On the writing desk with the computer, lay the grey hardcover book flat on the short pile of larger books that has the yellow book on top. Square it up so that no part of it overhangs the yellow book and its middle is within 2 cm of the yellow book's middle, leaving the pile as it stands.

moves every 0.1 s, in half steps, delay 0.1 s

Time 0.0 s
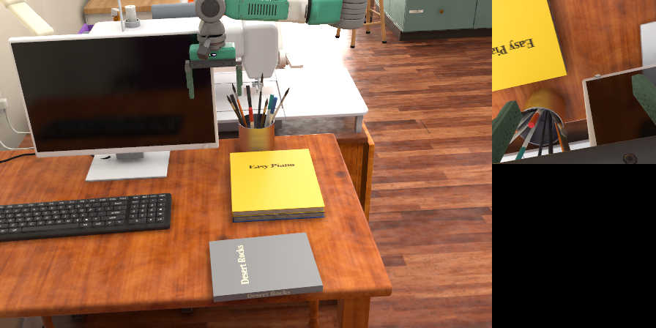C530 R473647600500600500400500495110e557598619

hold
B505500500
B518500500
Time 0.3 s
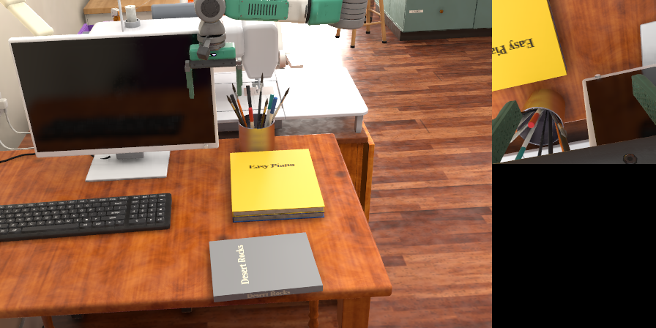C530 R473647600500600500400500495110e557598619

B535500500
B547500500
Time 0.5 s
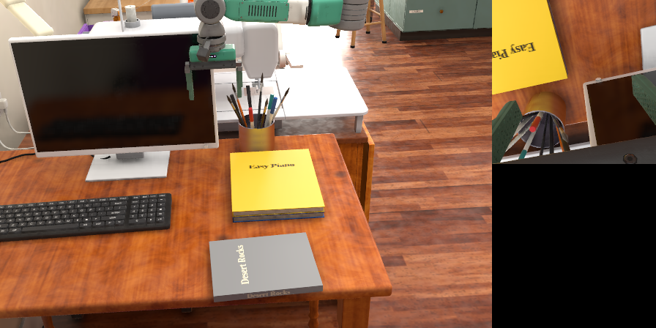C530 R473648596500600500400500496110e557598617

B551500500
B544500500
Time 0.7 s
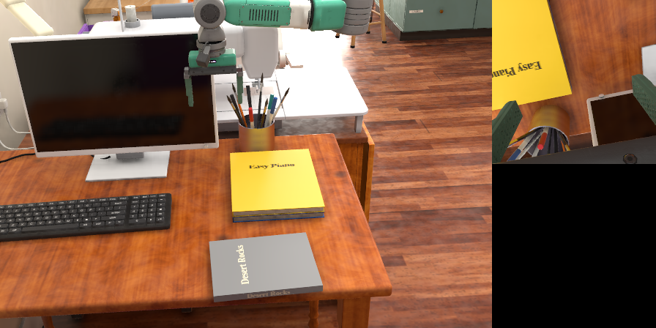C530 R474647585500600500400500495110e557598607

B530500500
B513500500
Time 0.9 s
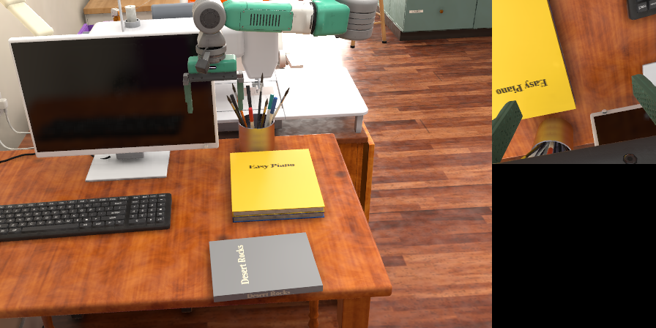C530 R474647575500600500400500495110e558598597

hold
hold
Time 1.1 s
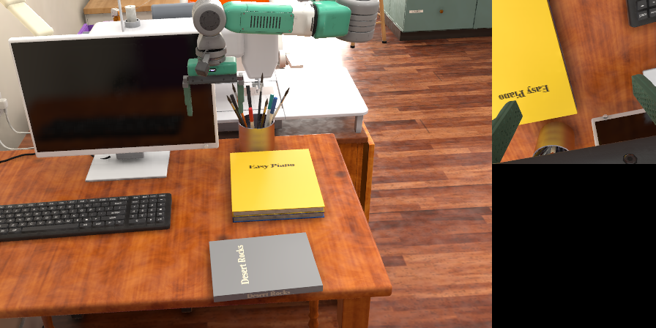C530 R474647573500600500400500495110e558598594

hold
hold
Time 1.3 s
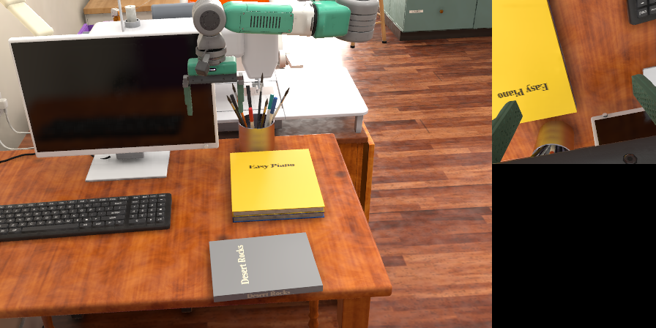C530 R474647574500600500400500495110e558598594

hold
R502510483496502500500
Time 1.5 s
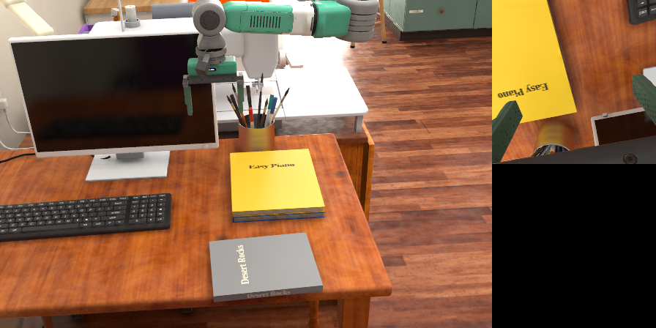C530 R474647574500600500400500495110e558598594

R502522462493504499500
R506538440487506498500
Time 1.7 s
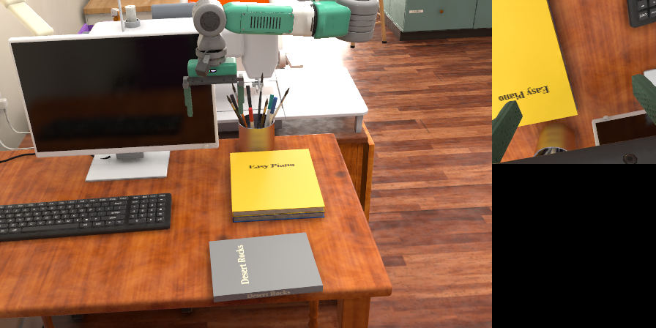C530 R475649572500600498400500496110e558598594

R507546424483508498500
R509554411479508500500e496514500
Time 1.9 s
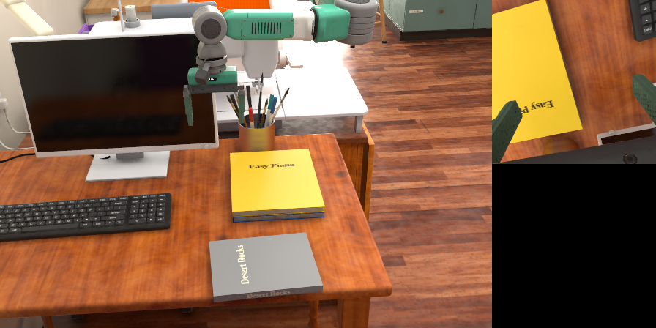C530 R475653566501600494400501499110e557599594

R508556405478508501500e493512499
R509558402477510499500e491516500
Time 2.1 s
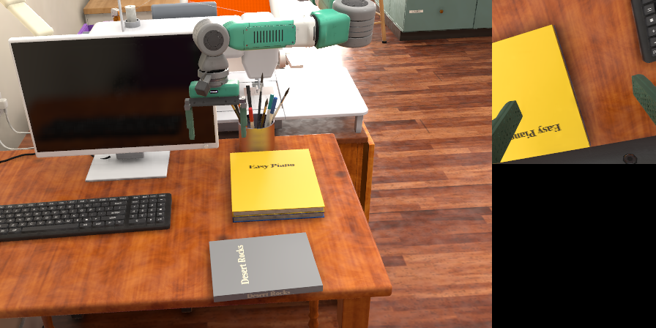C530 R476658557501599488400501501110e557601594

R509558402477510499500e487522500
R509558402477510499500e481522499
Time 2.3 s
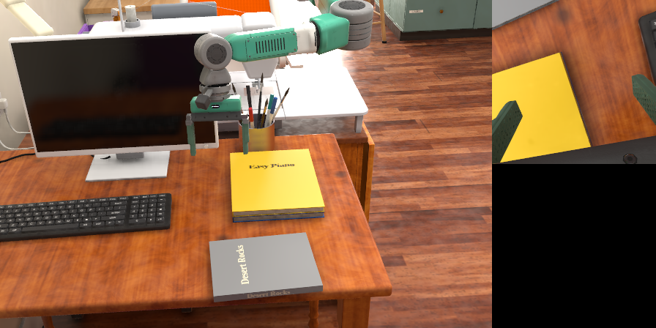C530 R477664547501598480400502505110e556602594

R509558402477510499500e479524500
R510558401477510499500e478526501
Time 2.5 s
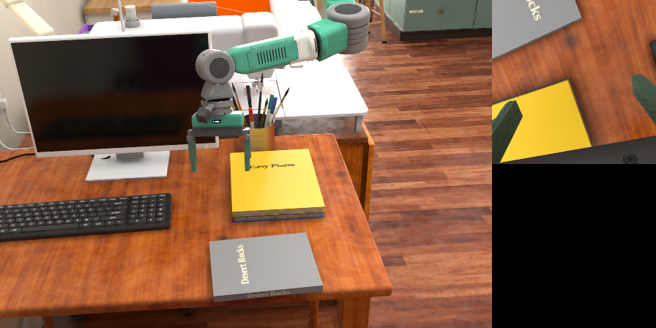C530 R478670538501596474400503507110e554605594

R508556400477510499500e475528504
R509558402477510499500e468532504
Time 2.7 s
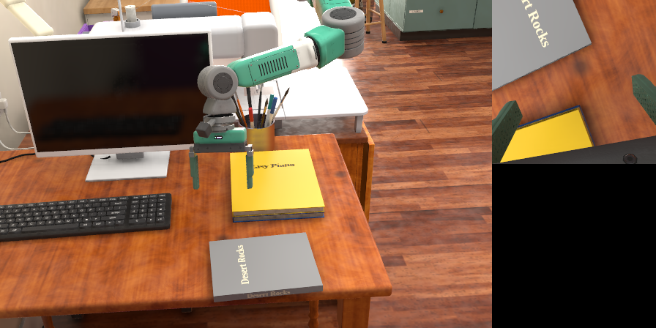C530 R479675528501594467401504511110e552607594

R507556403475510500500e463532504
R507552412477508499500
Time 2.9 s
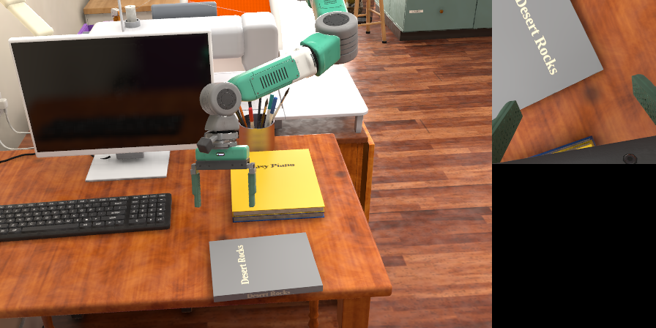C530 R480681518500592460401506514110e548610594

R507546419479508500500
R504536439484506500500
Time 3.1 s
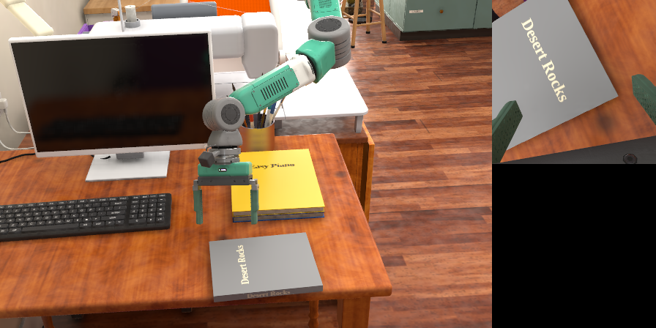C530 R481686510499589454402508516110e544613595

R503524455488504499500
R499512478
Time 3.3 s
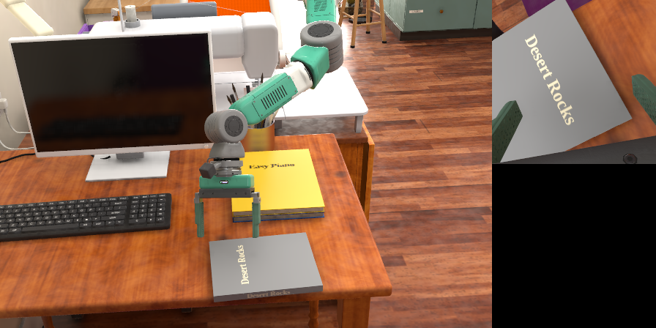C530 R482689504499586450402509517110e540616596

R500504491
hold
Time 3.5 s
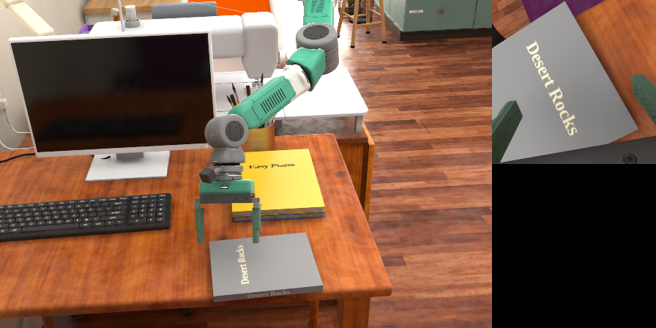C530 R482690502499586448402509518110e537617596

R500500500498500501500
hold
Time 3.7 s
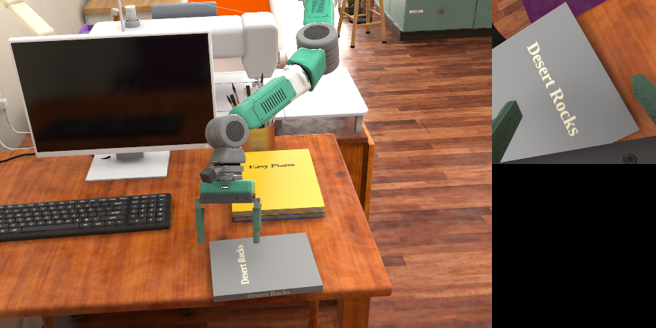C530 R482690502499585448402509518110e537617596

hold
R499520498
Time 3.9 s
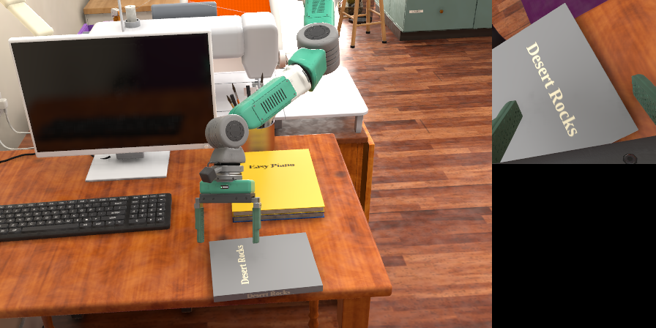C530 R482690502498585448402509518110e537617596

R498538496
R498544496
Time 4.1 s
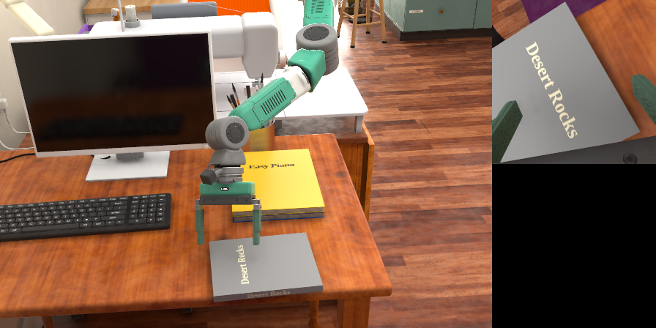C530 R482692502498585448402509518110e537618596

R501534497
R508522498
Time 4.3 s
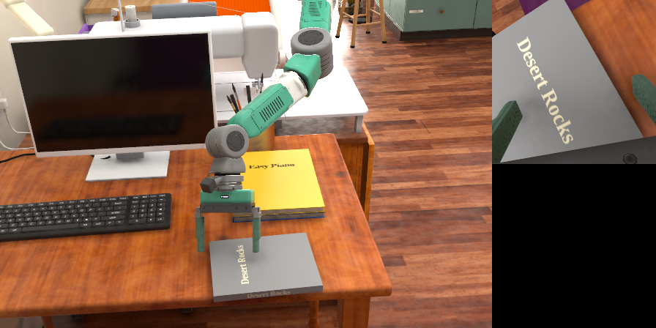C530 R482697501498585448402509518110e534621597

R513514502
R523508506500504500500
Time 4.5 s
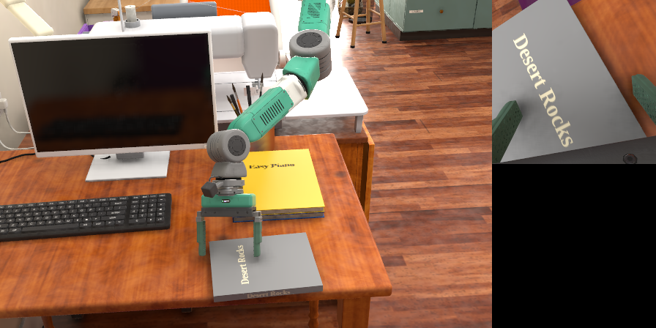C530 R482699501498585448402509518110e533622598

R528506510500506500500e549496494
R537506514500510500500
